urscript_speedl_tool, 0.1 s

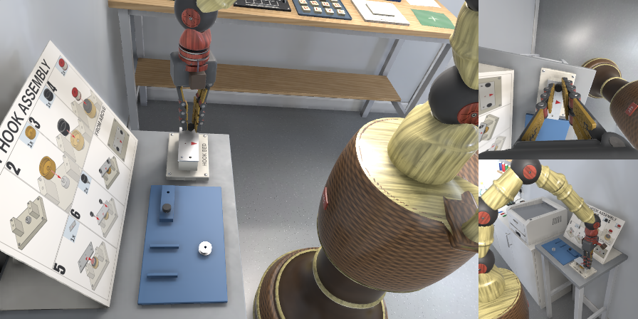R -40 580 676, 0 100 0, 95 0 32, 16. Camera 658, 10 71 69, 99 -13 0

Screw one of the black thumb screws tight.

speedl(in_tool([0.000, 0.003, 0.000, 0.00, 0.00, 2.03]), a=5)
rq_move(231)
